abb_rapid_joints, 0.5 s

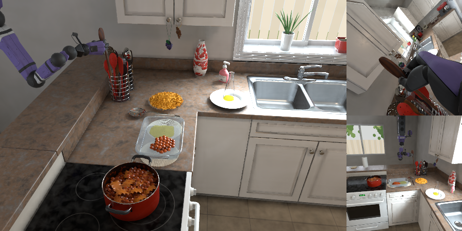R joints 109 25 110 -76 -19 130, 132 -542 452, 99 -9 -9, -8 -100 1, 1, tips 15 38 122, 20 55 121, 4 53 122, -12 53 119, -27 54 107. Torso joints 566. Base. Camera -1494 -1070 1032, 83 6 -55, 7 -100 0
MoveAbsJ [109.2,25.2,109.8,-76.1,-18.6,129.7], vmax, fine, tool0;
g_MoveTo 0.8;
Set_thumb [14.9,38.2,121.6];
Set_index [20.1,54.6,121.0];
Set_middle [4.0,53.2,121.6];
Set_ring [-12.3,52.5,118.7];
Set_little [-27.3,53.6,106.9];
Set_torso [566.2];
Set_base [0.0,0.0,0.0];

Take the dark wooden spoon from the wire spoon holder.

MoveAbsJ [110.7,22.1,107.8,-71.8,-28.0,112.0], vmax, fine, tool0;
g_MoveTo 0.0;
Set_thumb [20.4,65.2,108.1];
Set_index [20.1,39.6,115.5];
Set_middle [4.4,49.4,119.9];
Set_ring [-11.4,49.6,117.5];
Set_little [-27.4,53.4,107.2];
Set_base [0.0,-0.2,0.0];
